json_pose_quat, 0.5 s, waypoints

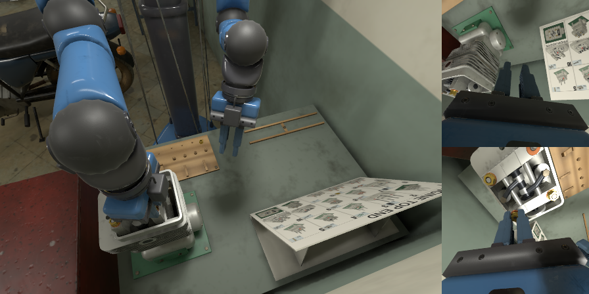R 653 -32 305, 0 0 -100, -98 20 0, 12. L 527 137 276, 39 -16 -91, 39 92 0, 20. Base. Camera 803 72 714, -54 9 -84, 15 99 1
{"right": {"position": [0.653, -0.032, 0.305], "rotation": [0.002, 0.632, -0.775, -0.001], "gripper": 0.012}, "left": {"position": [0.527, 0.137, 0.276], "rotation": [0.212, 0.193, 0.957, -0.043], "gripper": 0.020}, "base": [0.000, 0.000, 0.000]}

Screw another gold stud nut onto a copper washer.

{"right": {"position": [0.652, -0.032, 0.304], "rotation": [0.001, 0.133, -0.991, -0.001], "gripper": 0.008}, "left": {"position": [0.528, 0.137, 0.276]}}
